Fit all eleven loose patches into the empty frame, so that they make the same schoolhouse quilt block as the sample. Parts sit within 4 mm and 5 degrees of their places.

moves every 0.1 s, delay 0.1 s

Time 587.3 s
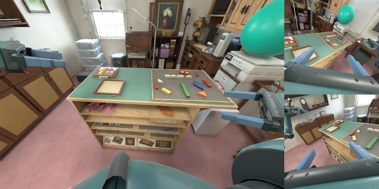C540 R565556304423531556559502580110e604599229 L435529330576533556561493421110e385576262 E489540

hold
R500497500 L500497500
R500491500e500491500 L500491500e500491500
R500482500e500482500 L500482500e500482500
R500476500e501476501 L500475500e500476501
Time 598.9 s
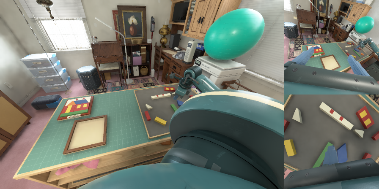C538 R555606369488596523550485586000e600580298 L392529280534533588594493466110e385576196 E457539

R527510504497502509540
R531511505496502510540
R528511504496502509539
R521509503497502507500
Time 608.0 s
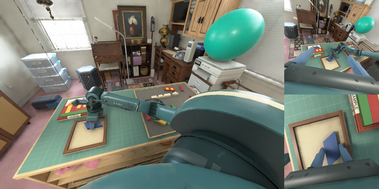C538 R429621329468594492476500597046e519589330 L392529280534533588594493466110e385576196 E457539

R501485500
R505477503499505499500e497495503
R511476506498512497500
R516479507497517495509
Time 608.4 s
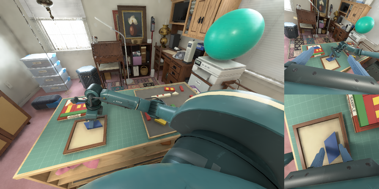C538 R430615330468595492478501598046e518588331 L392529280534533588594493466110e385576196 E457539

R518485509498519495500
R518490509498519495500
R518493509499519496500e511492509
R518494509500519497500e515488512
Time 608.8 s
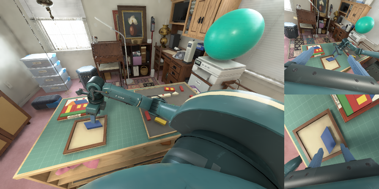C538 R438608334474596497508505600055e521585334 L392529280534533588594493466110e385576196 E457539

R518495510501520498500e516488512
R518496510500519498500e514493508
R517496510500519499500e515492508
R517497509501520500500e517491508
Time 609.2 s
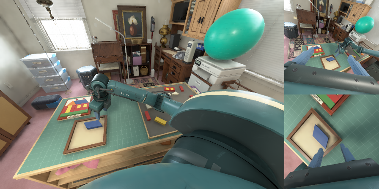C538 R444606337476597504532503595055e526582337 L392529280534533588594493466110e385576196 E457539

R518497509501520501500e517495505
R518498509500519501500
R517499509500519501500e517497503
R518499510500520502500e518492505
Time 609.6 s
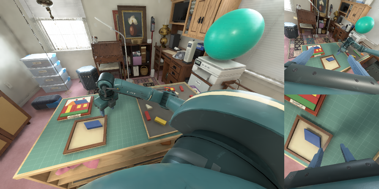C538 R452605341478597512558503582055e533580339 L392529280534533588594493466110e385576196 E457539

R518498509499519502500
R518499509498519502500
R517500509498519501500
R518500509497519501500
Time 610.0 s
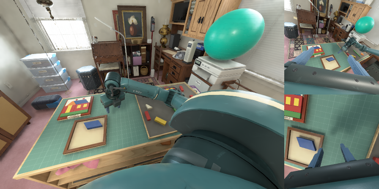C538 R459604345479596517578506562055e541579340 L392529280534533588594493466110e385576196 E457539

R518499508497519502500e516494502
R518500508497519502500e518490503
R518500509498520501500e516493502
R518500508498520501500
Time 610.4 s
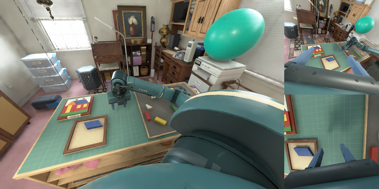C538 R467604349482597519592510538055e547577340 L392529280534533588594493466110e385576196 E457539

R518500508498519501500
R518499509498519502500
R519500508498519502500
R519500508498520501500
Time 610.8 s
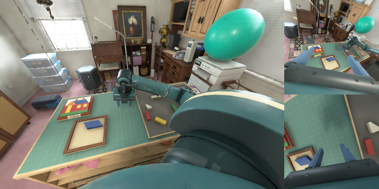C538 R474604352485597520599513510055e553576340 L392529280534533588594493466110e385576196 E457539

R518500508497519500500e513492500
R518500509497519499500e513488502
R518501508497519499500e510491501
R518502507497519498500e508492501
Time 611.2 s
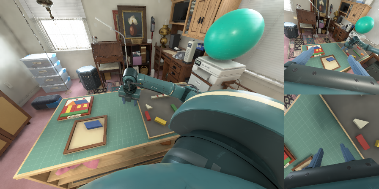C538 R482604356490597520597514482055e559573340 L392529280534533588594493466110e385576196 E457539

R518502507497519497500e508490502
R518502507497519496500e506486504
R519502507497519495500e506486504
R519502507498519494500e503486504
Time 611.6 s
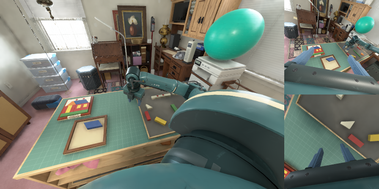C538 R489605358499598518589509455055e562569340 L392529280534533588594493466110e385576196 E457539

R519503507499519494500e503488503
R518503507499518494500e503488503
R518503507500518494500e502488503
R518503507501518494500
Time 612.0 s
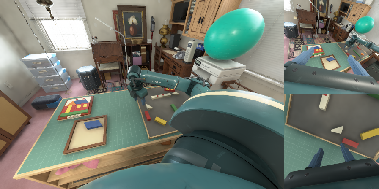C538 R497606361512598514574501432055e564564342 L392529280534533588594493466110e385576196 E457539

R519503507502519494500
R518504507503518494500e503496500
R517505507503517495500e503492501
R514507506504514497500
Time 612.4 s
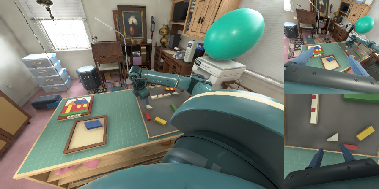C538 R505608364524596512553497415055e565561342 L392529280534533588594493466110e385576196 E457539

R511508505504512498500
R508509503502508499500
R504509502501504499500
R501508501
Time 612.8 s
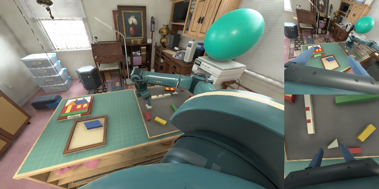C538 R510611367530595511536500407055e567560342 L392529280534533588594493466110e385576196 E457539

R500505500
R500502500
hold
hold
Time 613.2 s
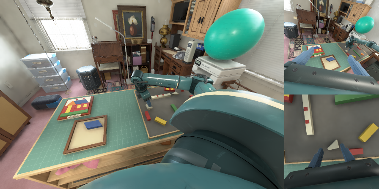C538 R511613367530595512536500407055e567561342 L392529280534533588594493466110e385576196 E457539

hold
R500508498500499500494
R500515497500498500500
R501518498
R501515499
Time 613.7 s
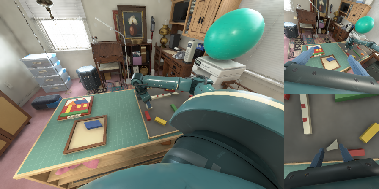C538 R510617366530595512538500407049e567562341 L392529280534533588594493466110e385576196 E457539

R500510500
R500505500
R500502500
hold
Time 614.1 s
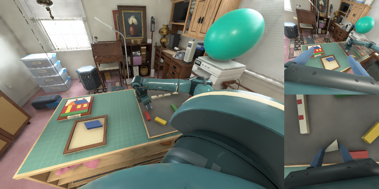C538 R511621366530595512538500407049e567563341 L392529280534533588594493466110e385576196 E457539

hold
R500500500500500500486
hold
hold
hold
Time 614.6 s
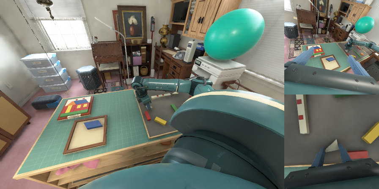C538 R511621366530595512538500407043e567563341 L392529280534533588594493466110e385576196 E457539

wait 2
R500490500500500500490
R499481500500499500500
R494476497498493501500
R488479494495486502500
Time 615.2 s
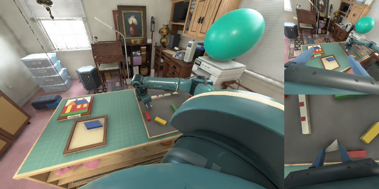C538 R511617366530595512538500408042e567562341 L392529280534533588594493466110e385576196 E457539

R485484493494482503500
R484489493495481504500
R484492493496481505500
R485492494497482505500
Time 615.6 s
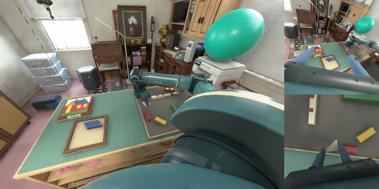C538 R505610363523597512559496419042e566561342 L392529280534533588594493466110e385576196 E457539

R485493494498482505500
R484494493499481505500
R484495493499481505500
R484496494500481505500
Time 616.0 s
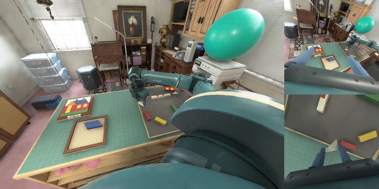C538 R498607360511598514581499441042e566560342 L392529280534533588594493466110e385576196 E457539

R485496494500481504500
R485497493501481504500
R484497493501481503500
R484498493501481503500
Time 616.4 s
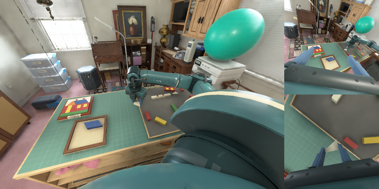C538 R491605357501599516594504465042e565560343 L392529280534533588594493466110e385576196 E457539

R485498493501481502500
R485499493501481502500
R485499493501481501500
R485500493501480500500
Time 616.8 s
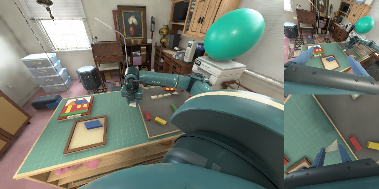C538 R486605355495598517599507489042e563561343 L392529280534533588594493466110e385576196 E457539

R485500492501480499500
R485500492501481499500
R485500493501481500500
R485500493501481500500
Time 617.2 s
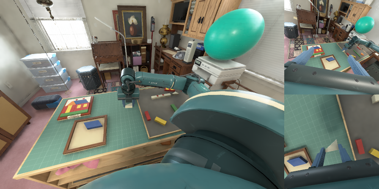C538 R479605352491598516598506518042e559562344 L392529280534533588594493466110e385576196 E457539

R485500493501481500500
R485501492501481500500e490498503
R485501492501481500500
R485500492502480500500
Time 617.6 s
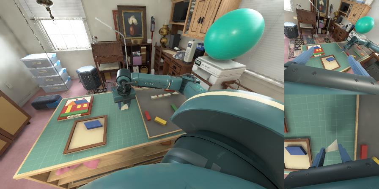C538 R473605349487598514590506544042e554562345 L392529280534533588594493466110e385576196 E457539

R485500492501480500500
R485501493501481500500
R485501493501481500500
R485501492501481500500
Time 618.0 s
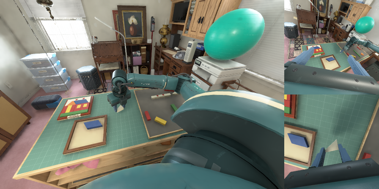C538 R466605345483598511571504570042e549563346 L392529280534533588594493466110e385576196 E457539

R485500491500481500500
R485501491500480500500
R486501492500480501500
R486501492500481501500
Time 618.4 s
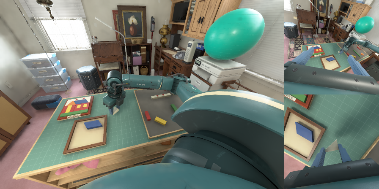C538 R460605342481598507551504586042e545563346 L392529280534533588594493466110e385576196 E457539

R486502492500481502500
R485502492500481503500
R485503492500481503500
R485503492500481503500
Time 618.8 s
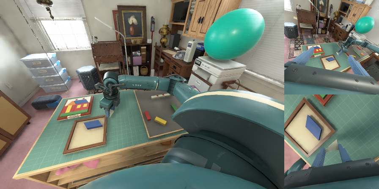C538 R454606339478597501525505597042e541564346 L392529280534533588594493466110e385576196 E457539

R485504492501481504500
R485505492502481505500
R486506492502482505500
R487506493502484504500
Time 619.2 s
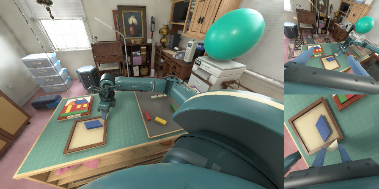C538 R448608335473596495497504600042e537565346 L392529280534533588594493466110e385576196 E457539

R490507495502487503500
R492508496502490503500
R495509498
R498509499
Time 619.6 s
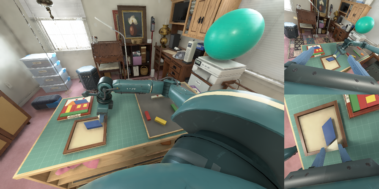C538 R443611333470595492477501597042e535567345 L392529280534533588594493466110e385576196 E457539

R500507500500500500500
hold
hold
hold
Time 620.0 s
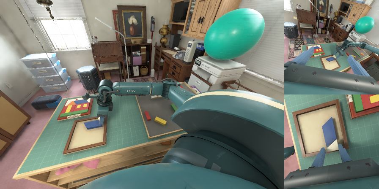C538 R443613333469595492476500597042e535568345 L392529280534533588594493466110e385576196 E457539

R501505500
R501509500
R501510500500500499500
R500508500
R499506499
